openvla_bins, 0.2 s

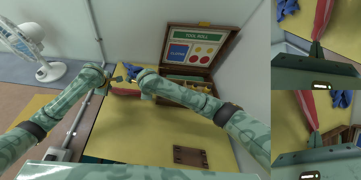R 61 6 570, 7 16 98, 13 -98 15, 2. L -142 -14 587, 7 18 98, -14 98 -17, 2. Base. Head 3 54. Camera 1329, 0 -58 -81

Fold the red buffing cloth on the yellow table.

126 140 130 131 129 127 0 127 140 129 131 128 128 0 128 128 128 128 128
